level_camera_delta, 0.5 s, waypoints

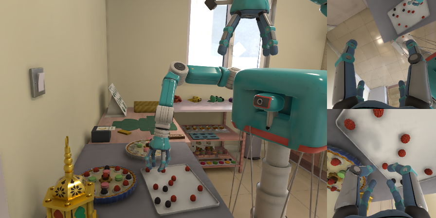R -18 425 846, -12 98 -17, 44 -10 -89, 39, tips 0 -26 123, 26 0 123, 0 26 123, -26 0 123. L 190 -24 544, 0 100 0, -48 0 88, 126, tips 0 73 123, 73 0 123, 0 -73 123, -73 0 123. Base. Camera 1272, 1 21 98, 100 -2 0

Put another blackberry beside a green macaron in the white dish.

R512521400496505503499t500500500i501500500m500500500r500500500 L500500500
